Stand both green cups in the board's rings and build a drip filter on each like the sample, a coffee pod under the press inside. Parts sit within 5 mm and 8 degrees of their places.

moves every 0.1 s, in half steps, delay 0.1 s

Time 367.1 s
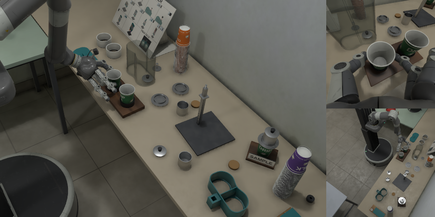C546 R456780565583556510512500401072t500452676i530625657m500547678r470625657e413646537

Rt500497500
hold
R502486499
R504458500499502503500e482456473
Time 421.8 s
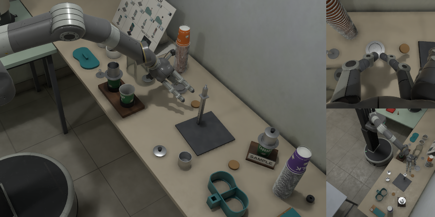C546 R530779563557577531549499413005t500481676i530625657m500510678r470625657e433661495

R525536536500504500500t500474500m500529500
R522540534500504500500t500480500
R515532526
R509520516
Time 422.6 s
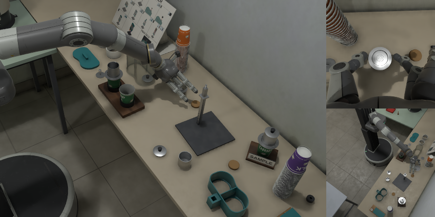C546 R537789573557577529546499411072t500451676i530625657m500547678r470625657e437674505

R500542500
R501544502
R503528501
R501514497
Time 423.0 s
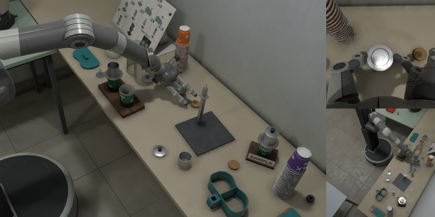C546 R537795573558577529546499411072t500451676i530625657m500547678r470625657e437678507

R502504499
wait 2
Rm500496500
Rm500495500
hold
Rm500495500
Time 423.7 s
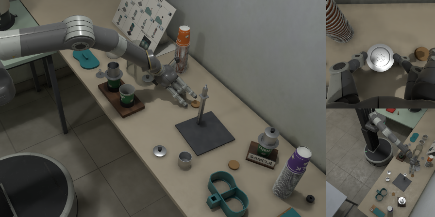C546 R537797573558576529546499411070t500451676i530625657m500544678r470625657e438680507

Rm500495500
Rm500495500
Rm500495500
Rm500499500
Rt500503500i500498502m500495499r500498502
Rt500505500i500495505m500494499r500493506
R499500498i500493506
R496484489i500492506r500493506e500486479
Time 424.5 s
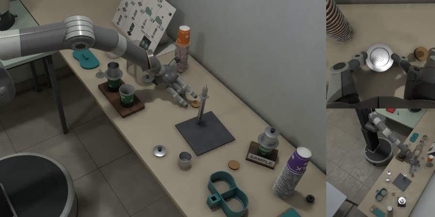C546 R537797573558576528546498411066t500451676i530624657m500540678r470624658e438680507

R490466475i500493505r500493505e495464468
R478444462502498499500t500504499i500492506m500494499r500494504
R463434452500494500500t500505499i500492505
R454438453501494502500t500505500i500511491m500497501r500512490
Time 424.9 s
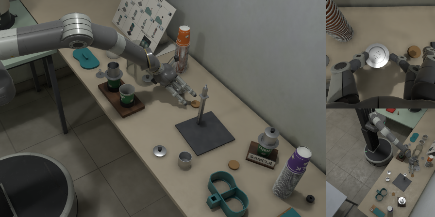C546 R535790568558576529546499411056t500455676i530614666m500535677r470613666e437672501

R470466471t500504500m500497501
Rt500504501m500497501r500510492
Rt500504500m500496500
Rt500504500m500495500
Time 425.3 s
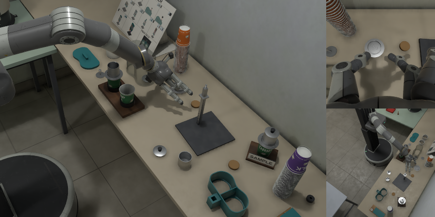C546 R528782561557576531548499413048t500460675i530622659m500531678r470623658e434663493

Rt500505500m500495500
R500500500m500496500
Rt500504500m500495500
Rt500504500m500496500
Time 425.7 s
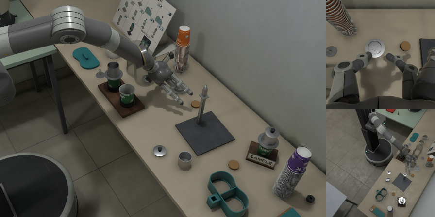C546 R529782562557576531549499413038t500464676i530624657m500526678r470625657e434663493

Rt500504500m500496500
Rt500504500m500495500
Rt500504500
Rt500504500m500495500
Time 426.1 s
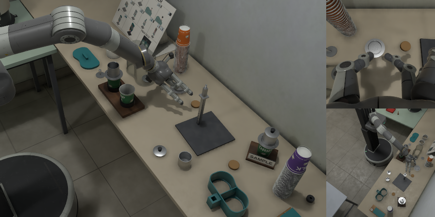C546 R529782562557576531549499413028t500469676i530624657m500520678r470625657e434663493

Rt500504500m500495500
Rt500504500m500495500
Rt500504500m500495500
Rt500504500m500495500
